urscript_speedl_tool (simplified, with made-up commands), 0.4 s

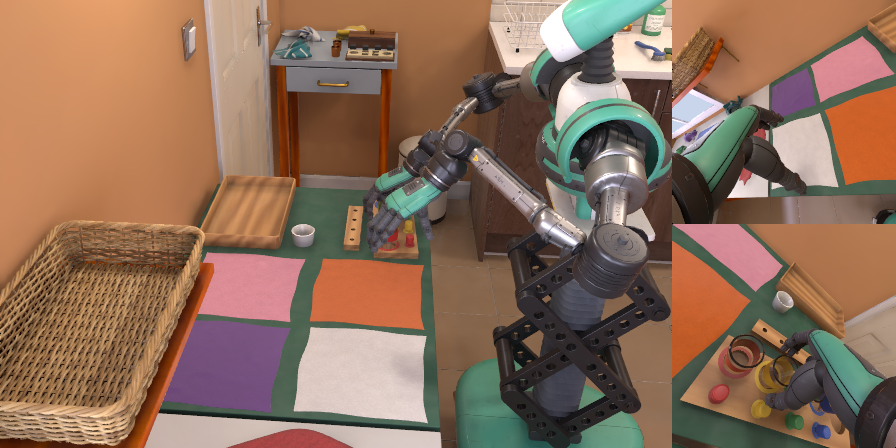R 140 934 1595, 0 100 0, -100 0 10, 72, tips 15 3 124, 24 91 126, 6 91 126, -10 40 66, -21 39 59. L 133 747 1187, 0 100 0, 98 0 20, 96, tips 15 12 123, 21 -106 124, 4 -106 125, -13 -107 122, -28 -104 102. Base. Camera 1782, 0 52 86, 100 -1 0

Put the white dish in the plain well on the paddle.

right: speedl(in_tool([0.000, 0.001, -0.040, 0.00, 0.00, 0.00]), a=5)
right: rq_move(38)
right: set_thumb([0.000, 0.000, 0.000])
right: set_index([0.000, 0.000, 0.000])
right: set_middle([0.000, 0.000, 0.000])
right: set_ring([0.000, 0.000, 0.000])
right: set_little([0.000, 0.000, 0.000])
left: speedl(in_tool([0.000, 0.000, 0.000, 0.00, 0.00, 0.00]), a=5)
left: rq_move(0)
left: set_thumb([0.000, 0.000, 0.000])
left: set_index([0.000, 0.000, 0.000])
left: set_middle([0.000, 0.000, 0.000])
left: set_ring([0.000, 0.000, 0.000])
left: set_little([0.000, 0.000, 0.000])
set_base([0.000, 0.000, 0.000])
